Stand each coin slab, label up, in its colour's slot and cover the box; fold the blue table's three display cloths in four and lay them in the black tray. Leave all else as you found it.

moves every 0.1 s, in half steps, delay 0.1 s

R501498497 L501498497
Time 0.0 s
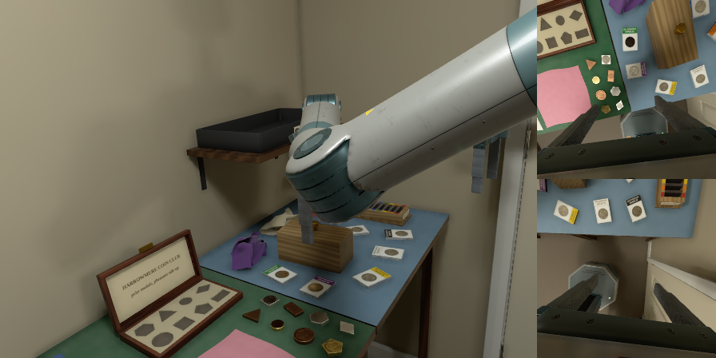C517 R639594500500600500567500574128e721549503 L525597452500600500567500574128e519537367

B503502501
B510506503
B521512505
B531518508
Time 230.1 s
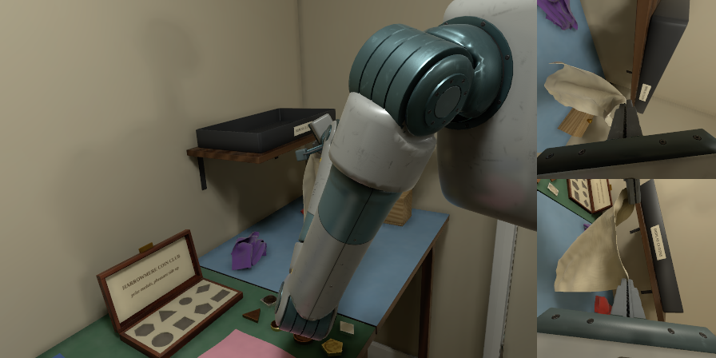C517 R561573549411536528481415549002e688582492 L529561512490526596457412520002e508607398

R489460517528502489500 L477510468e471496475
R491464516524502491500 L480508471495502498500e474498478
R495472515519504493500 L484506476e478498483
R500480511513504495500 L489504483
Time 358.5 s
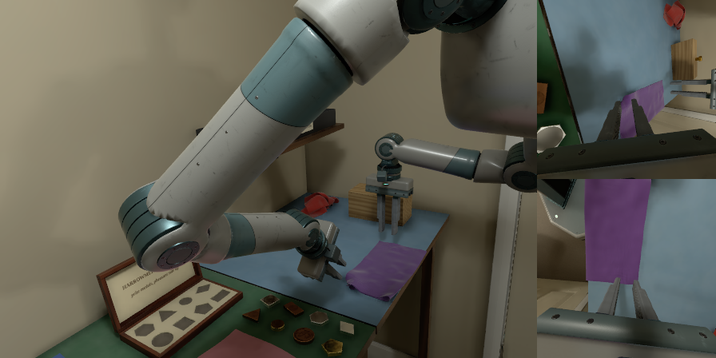C517 R582636524499600500423499564029e652575474 L536634472540572557543431558024e461552372

R500498472501530504505 L508496510487504501500
R502498471501530504500 L508496510487504499500
R502496471501530504500 L508496510487504499505
R502498471501530504500 L507494512487504499500
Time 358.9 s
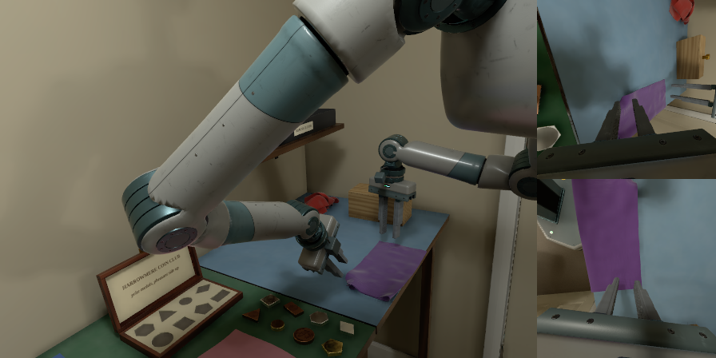C517 R582636519497600501436497577034e652578468 L537634474541576550544435563027e460549380

R500498472501530504504 L507494512487504501503
R502498471501530504500 L509496512487504501500
R503498473501530504500 L510496509487504501503
R503498473500530504500e492516456 L508496510487502499500
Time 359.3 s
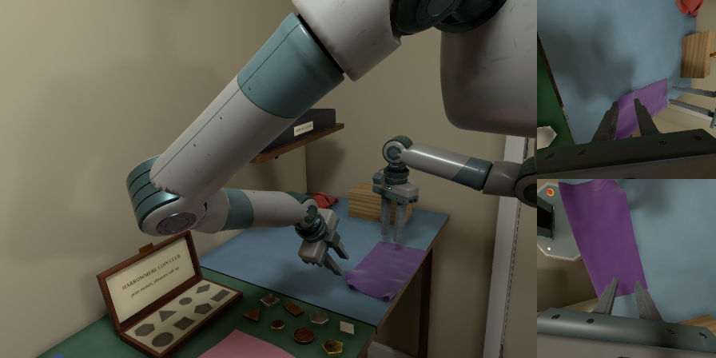C517 R582635515495600503451495587038e652580462 L538633476542580544545440566035e459546388

R501498474500530504505 L508496510487502499503
R500500472501530504500 L509496512487502499500
R501500474501530504500 L511496511487504501503e502480551
R502500471501530504500 L511498511487504501500
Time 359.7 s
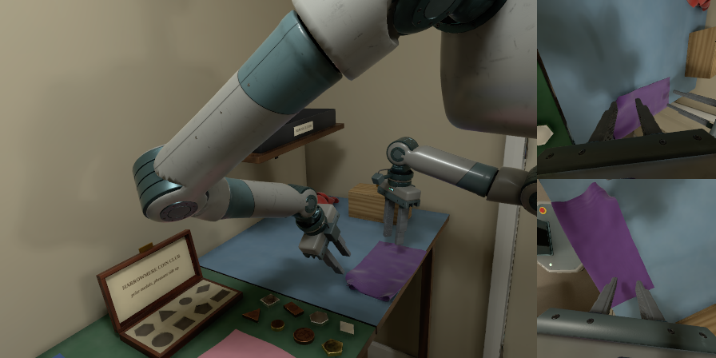C517 R582635510493600504468494594043e651583454 L540633478543582537545445570041e459544395

R503500473501530504504 L511498513487504501500
R503502473500530504500 L515500516484504502500
R501502474500528504500 L521500520482504503504
R503502473500528504500 L524502523481504505500
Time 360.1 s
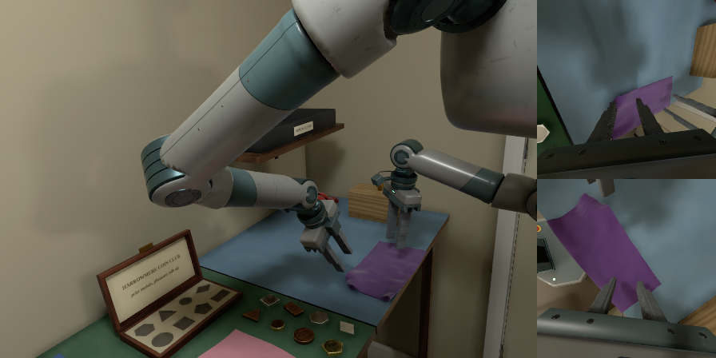C517 R582636506491599506485493599047e650585446 L541633480544585529547451573044e460541403

R502502471498528505503 L528506523481504505500
R502504471497528503500 L528506523482502505500
R502504471497528503500 L528506523482502505503
R502504471499528503500 L526506524481504507500
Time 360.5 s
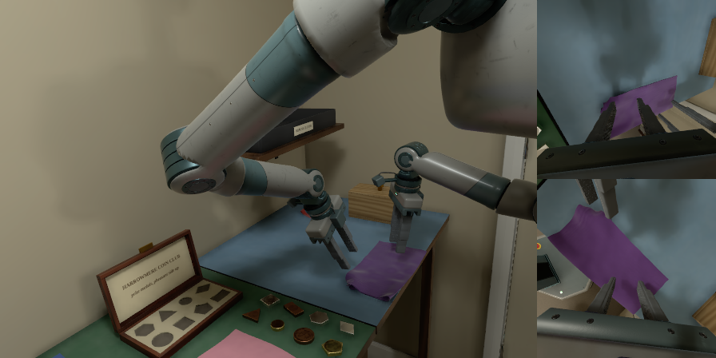C517 R582636501490599507502494600050e649586439 L546634484542589518550461577048e466540414

R503504473500528504504 L526506524481504507500
R503504473500528504500 L528506523481504505500
R503506473498526505500 L528506522481502505504
R500506472498526505500 L528504522482504505500e552492562
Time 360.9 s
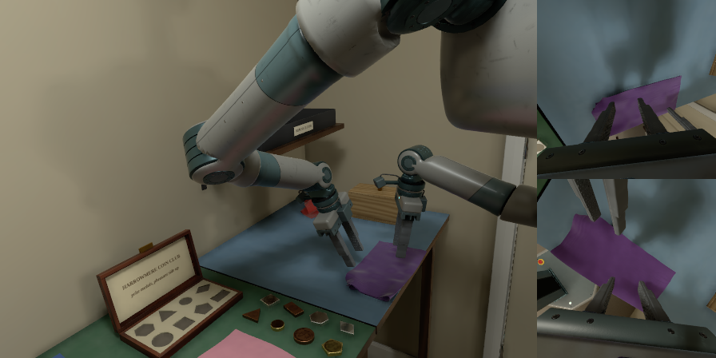C517 R582637497489599508519495598054e648587431 L550636489539592507553472580051e473540425

R500504472497528503504 L526506522483504506500
R502504471499528503500 L526506524483504506500
R502504471499528503500 L526506522481504505504
R503506473500528504500 L526504524481504505500
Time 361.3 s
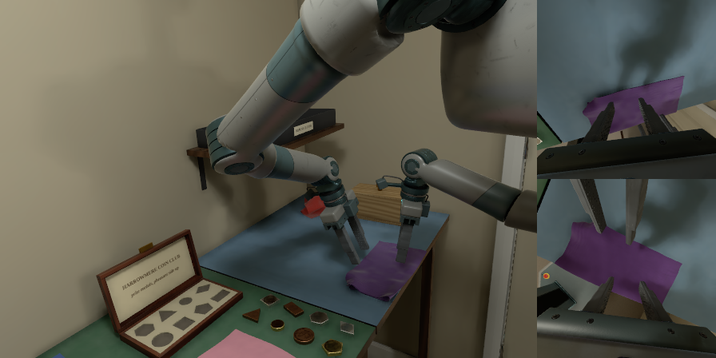C517 R582638492487599508535497594058e646587424 L555637493536593496555482581055e483539434

R503504473498528505503 L528504522481502505500
R503504473498528505500 L528504522481502507500
R501504474499524503500 L525504520483502506500
R500504478499520503500 L520502518487504505500
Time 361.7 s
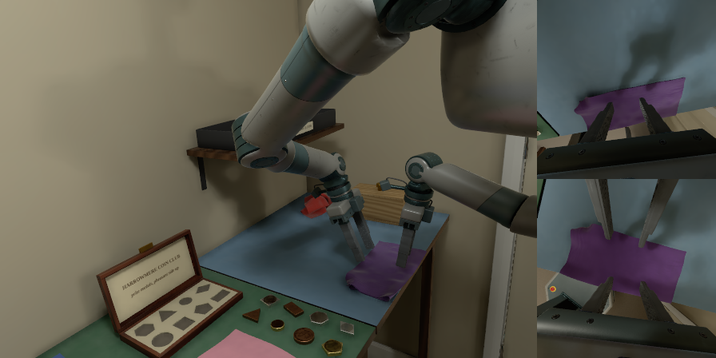C517 R582639488486599509550499587061e644587416 L559638497533593485557494582059e495539443

R501510485501514502500 L512502510493502503503
R500520489e491500482 L506500504
R500528494 L502498499498500501500
R499528496
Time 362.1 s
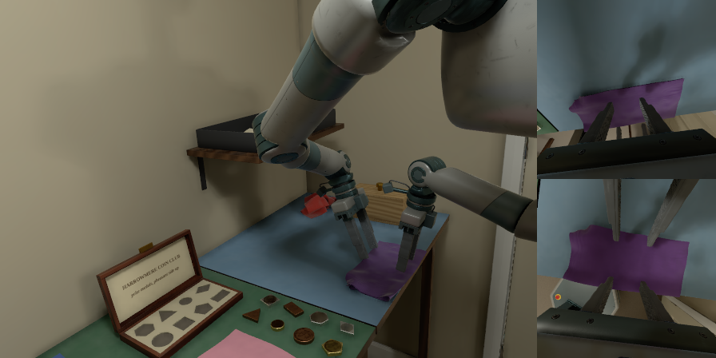C517 R582642485486598510558500581061e642587410 L562639499530593478558500581059e503539447

R499522498500500500500
R500516500
R502510499
R501506497
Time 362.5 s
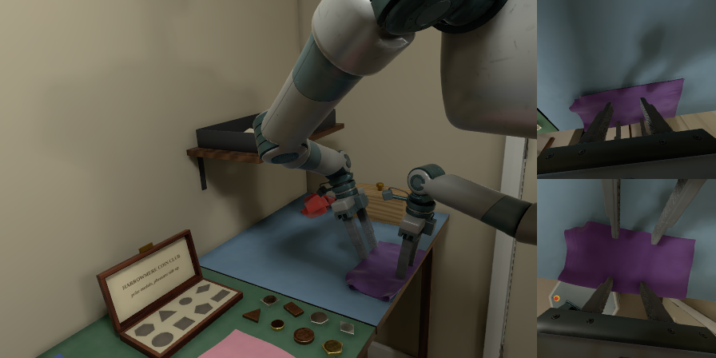C517 R582646485486598510559500581061e642587410 L562639499530593478559500581062e504539448

R501504497
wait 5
L499498498
hold
hold
R499502498500500500494
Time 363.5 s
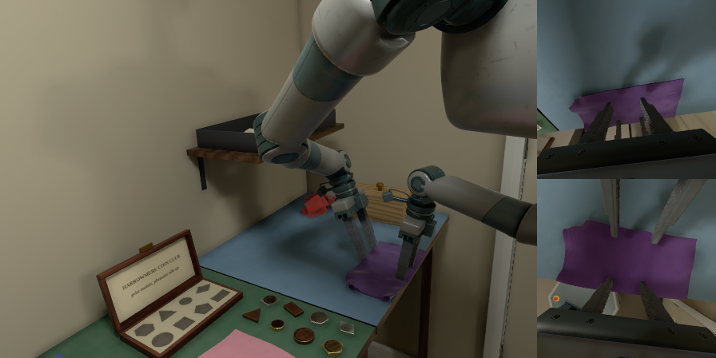C517 R582647485486598510558500581061e642587410 L562639499530593478559500581062e504539448

hold
hold
hold
R501500497500500500494
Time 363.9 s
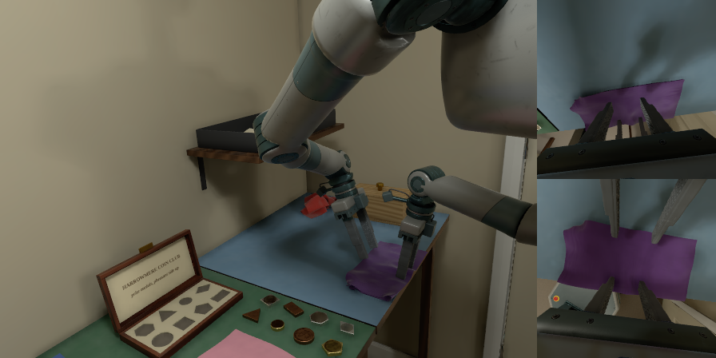C517 R582647485486598510559500581055e642587410 L562639499530593478559500581062e504539448

hold
hold
hold
R501502497500500500494
hold
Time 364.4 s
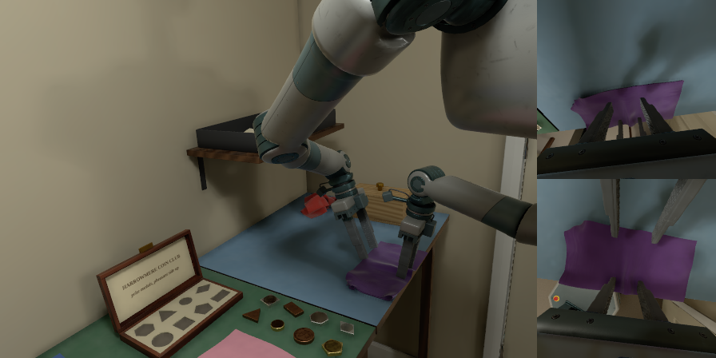C517 R582647485486598510559500581049e642587410 L562639499530593478559500581062e503539448

hold
hold
R501500497500500500493
hold
hold
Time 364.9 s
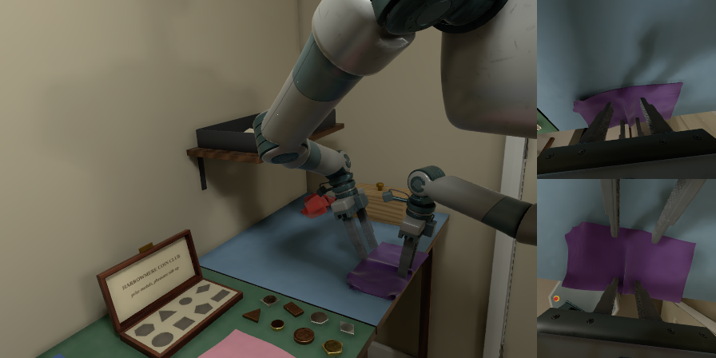C517 R582647485486598510559500581037e642587410 L562639499530593478559500581062e503539448

hold
R500502500500500500494
hold
hold
hold
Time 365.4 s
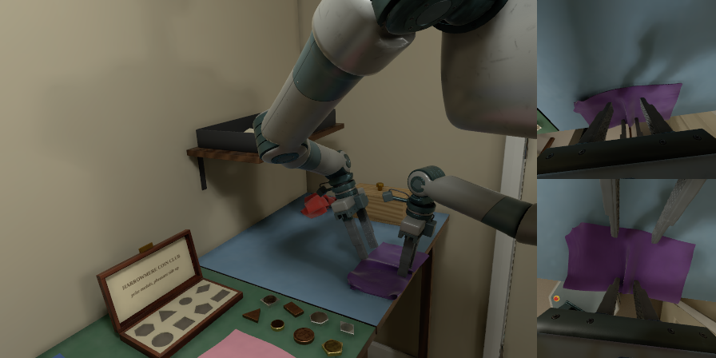C517 R582647485486598510559500581031e642587410 L562639499530593478559500581062e503539448

R501500497500500500494
hold
hold
hold
R501502497500500500494
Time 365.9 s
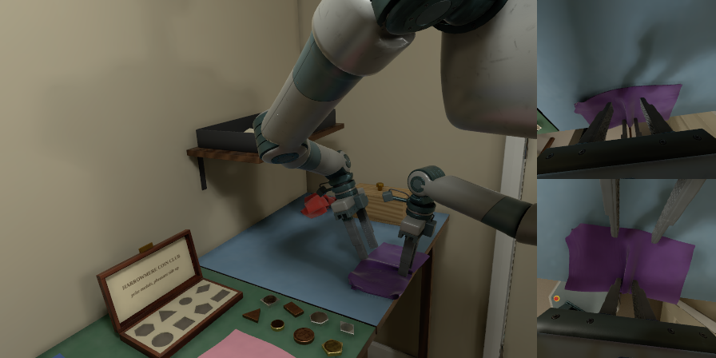C517 R582647485486598510559500581025e642587410 L562639500530593478559500581062e504539448

hold
hold
hold
R500502500500500500493
hold
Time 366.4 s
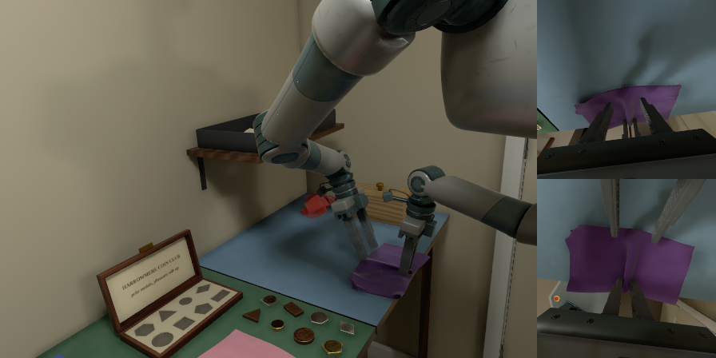C517 R582647485486598510559500581019e642587410 L562639499530593478559500581062e503539448

hold
hold
R501502497500500500494
R501502497500500500494
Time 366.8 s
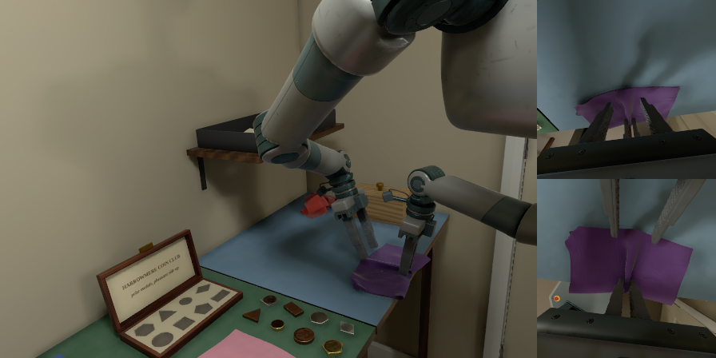C517 R582647485486598510559500581013e642587410 L562639499530593478559500581062e504539448

R501502497500500500495
R501502497502500499495
hold
hold
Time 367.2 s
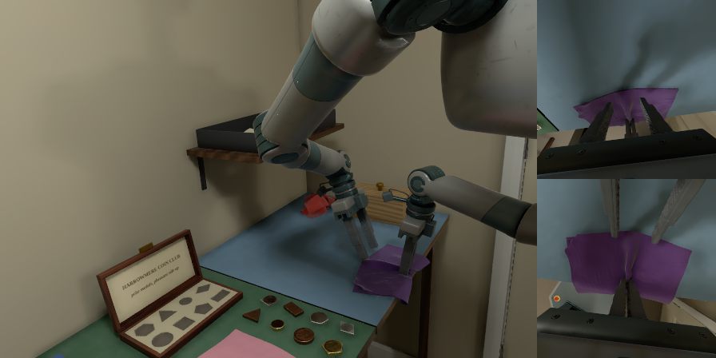C517 R582647485486598510559500581005e642587410 L562639499530593478559500581062e504539448

hold
R501502497500500500490
hold
hold
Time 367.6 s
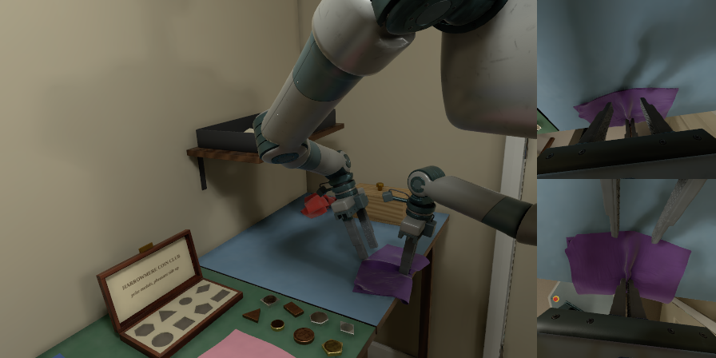C517 R582647485486598511559500581004e642587409 L562639499530593478559500581062e503539448

L501502497
L502508495
L503516492
L503520490
L503524490
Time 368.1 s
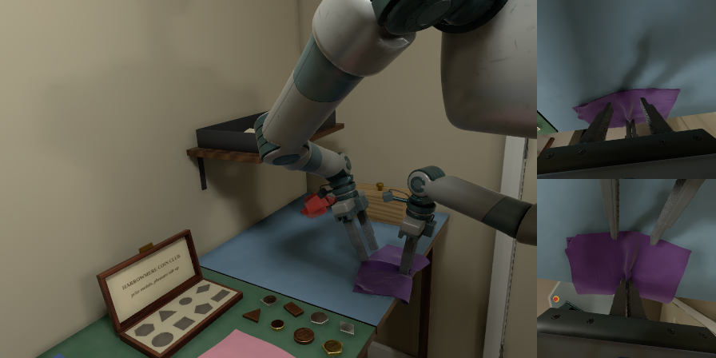C517 R582647485486598511559500581004e642587409 L562641499530593478559500581062e504540447

L503524490
L503520492
L500514496
L501510497
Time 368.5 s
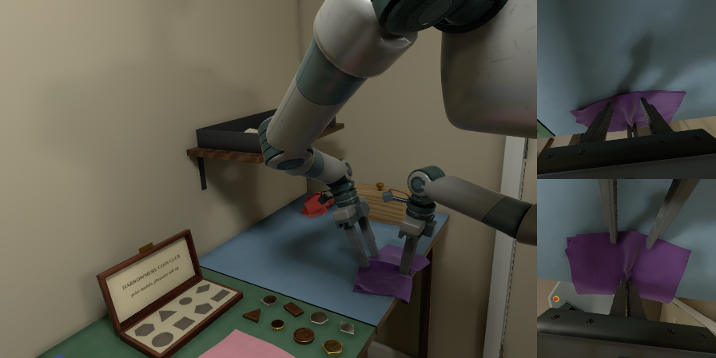C517 R582647485486598511559500581004e642587409 L562645498530593478559500581062e506542446

L499508498
L499506498
L499504498500500500497
hold
